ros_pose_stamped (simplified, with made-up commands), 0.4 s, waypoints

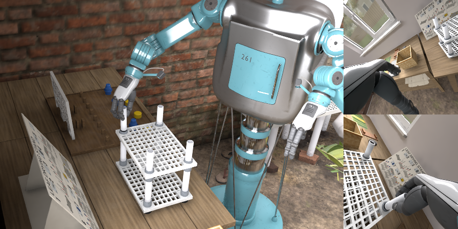R 530 -288 247, 1 -2 -100, 100 -1 1, 14, tips 15 31 124, 21 61 125, 4 61 126. L 387 272 310, 0 0 -100, -100 0 0, 96, tips 15 12 123, 21 -106 124, 4 -106 125. Base. Camera 1481 523 1037, -71 -46 -53, -58 81 7
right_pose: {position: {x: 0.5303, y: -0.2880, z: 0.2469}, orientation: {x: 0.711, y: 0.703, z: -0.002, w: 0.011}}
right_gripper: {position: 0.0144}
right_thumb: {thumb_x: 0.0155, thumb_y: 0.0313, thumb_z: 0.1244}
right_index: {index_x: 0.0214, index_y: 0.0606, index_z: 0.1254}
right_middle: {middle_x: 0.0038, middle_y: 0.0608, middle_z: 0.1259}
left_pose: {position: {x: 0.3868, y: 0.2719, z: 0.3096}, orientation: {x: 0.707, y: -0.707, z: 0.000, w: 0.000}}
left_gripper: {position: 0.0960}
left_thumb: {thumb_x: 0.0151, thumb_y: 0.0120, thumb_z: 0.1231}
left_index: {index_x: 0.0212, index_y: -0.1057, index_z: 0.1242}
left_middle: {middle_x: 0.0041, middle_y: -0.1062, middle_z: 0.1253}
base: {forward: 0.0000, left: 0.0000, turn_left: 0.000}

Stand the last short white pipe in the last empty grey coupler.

right_pose: {position: {x: 0.5304, y: -0.2871, z: 0.2375}, orientation: {x: 0.711, y: 0.703, z: -0.003, w: 0.014}}
right_gripper: {position: 0.0002}
right_thumb: {thumb_x: 0.0155, thumb_y: 0.0381, thumb_z: 0.1227}
right_index: {index_x: 0.0212, index_y: 0.0575, index_z: 0.1245}
right_middle: {middle_x: 0.0040, middle_y: 0.0578, middle_z: 0.1248}
base: {forward: 0.0000, left: -0.0001, turn_left: 0.000}
